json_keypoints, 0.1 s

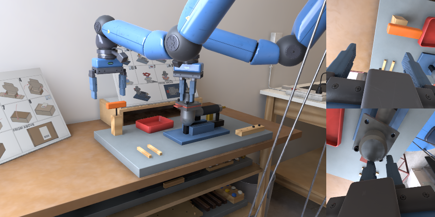R 437 114 193, 0 0 -100, -81 -58 0, 24. L 589 343 203, 0 0 -100, -3 -100 0, 94. Base. Camera -310 746 419, 79 -56 -27, -57 -82 2
{"right": {"points": [436.1, 114.2, 312.6, 454.5, 127.2, 192.7, 418.8, 101.6, 192.5]}, "left": {"points": [589.2, 343.7, 322.6, 587.4, 286.1, 202.9, 590.7, 400.1, 202.3]}, "base": [0.0, 0.0, 0.000]}

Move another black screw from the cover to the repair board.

{"right": {"points": [436.0, 113.5, 304.2, 443.7, 120.2, 184.3, 427.4, 108.5, 184.2]}, "left": {"points": [589.4, 343.4, 322.8, 587.6, 285.8, 203.1, 590.8, 399.8, 202.6]}, "base": [0.0, -0.1, 0.000]}
